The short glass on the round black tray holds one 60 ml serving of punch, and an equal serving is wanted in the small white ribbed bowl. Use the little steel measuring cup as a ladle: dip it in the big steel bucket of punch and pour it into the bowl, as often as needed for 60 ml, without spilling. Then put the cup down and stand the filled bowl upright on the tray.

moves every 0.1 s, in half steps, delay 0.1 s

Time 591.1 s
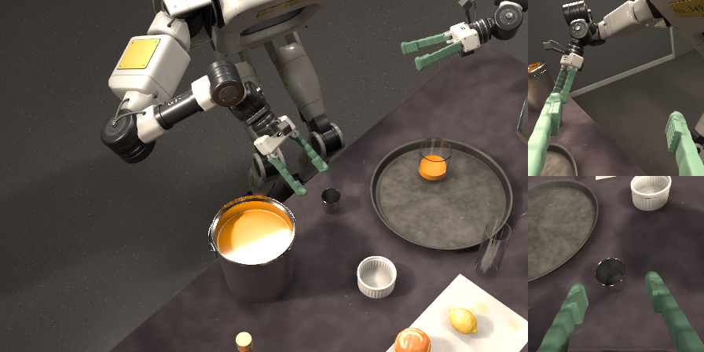C551 R503876545558569456436504423072e392845562 L567847622404519478488543589124e647850717

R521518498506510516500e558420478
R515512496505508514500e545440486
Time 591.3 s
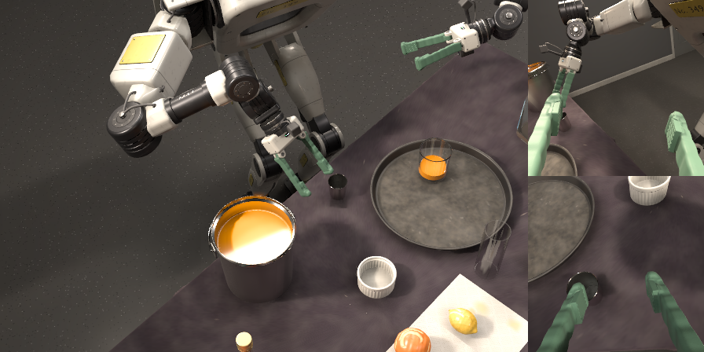C551 R506878545552573455433502425072e398836559 L567848622404519478488543589124e647850717

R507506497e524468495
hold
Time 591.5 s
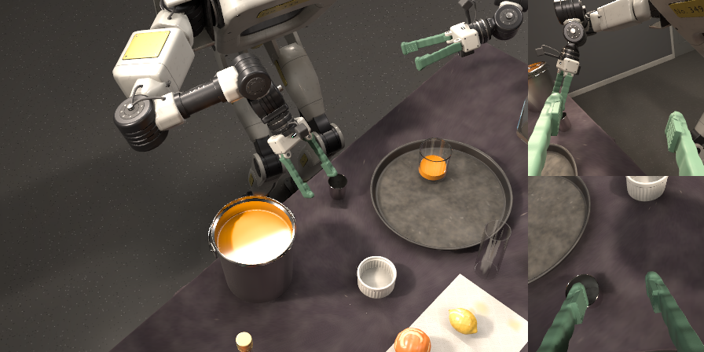C551 R507879545548575455431500427072e403829557 L567847622404519478488543589124e647850717

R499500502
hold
